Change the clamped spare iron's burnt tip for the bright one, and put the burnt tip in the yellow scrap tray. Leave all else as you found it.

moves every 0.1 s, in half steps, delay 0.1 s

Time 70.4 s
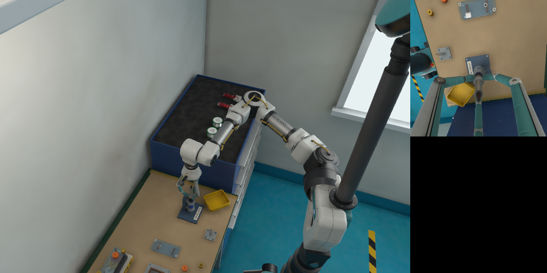C543 R494798473500600500437500577021t500483699i515509699m485508699e561716536

R501496498500372500500t500512496
R501496498500370500500e502508504
R501496498500370500500
R501496498500372500500e500504500
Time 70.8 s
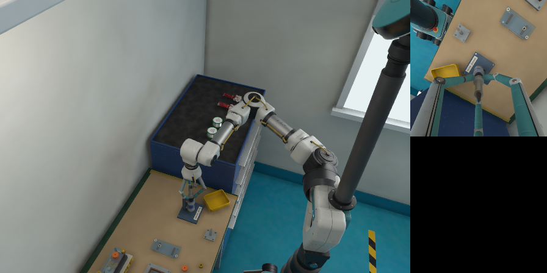C543 R494798473500600500401500512021t500483699i515509699m485508699e561717536

R501496498500372500500
R501496498500372500500
R501498498500370500500
R501498498500370500500e500508503
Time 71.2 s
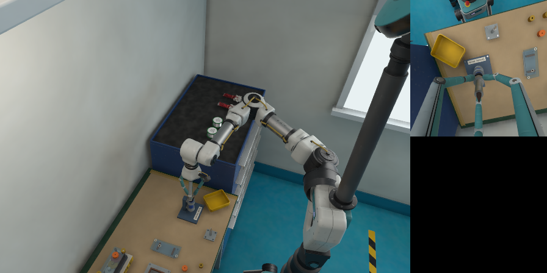C543 R494798473500600500421500439021t500483699i515509699m485509699e561719536

R503496497500370500500
R503496497500370500500
R501496496500370500500e500506500
R503496497500370500500
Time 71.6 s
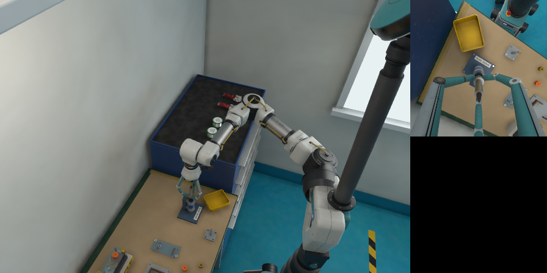C543 R494798473500600500487500401021t500484699i515509699m485509699e561720537

R503496497500372500500
R503498497500372500500e500504500
R503498497500372500500
R503496497500370500500
